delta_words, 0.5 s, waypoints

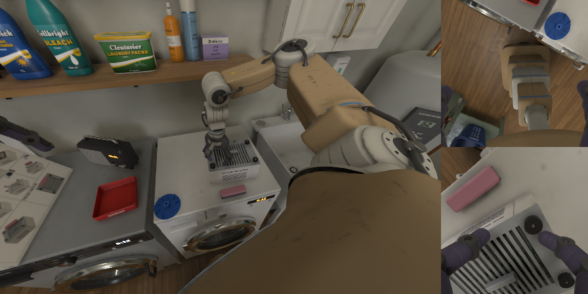R -12 472 403, 1 100 0, -92 1 38, 50, tips 0 -34 146, 0 33 147. L -339 161 120, 0 100 0, 71 0 71, 126, tips 0 75 146, 0 -74 147. Base. Head -45 44. Camera 647, 0 70 72, 100 0 0

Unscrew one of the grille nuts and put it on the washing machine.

R left 21 down 11 away 15 cw 31t500500500 L right 0 tipaway 0 B500500500
